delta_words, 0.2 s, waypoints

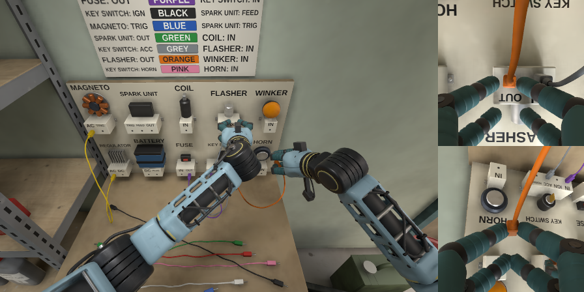R 175 430 435, -25 61 75, -95 0 -31, 6, tips 18 -9 131, 19 13 131, -19 5 129, -19 -5 130. L 46 390 535, -1 29 96, -100 0 -1, 15, tips 19 13 129, 19 -19 131, -19 -18 131, -19 17 131. Base. Head 0 41. Camera 1501, 0 66 75, 100 0 0

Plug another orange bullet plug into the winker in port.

R left 7 up 17 away 16 tipaway 2 cw 12 close 6t500518492i501470482m500478486r500523485 L left 46 up 25 near 68 tipnear 17 open 15t500513503i500499500m500498500r500502500 B500500501 E500500
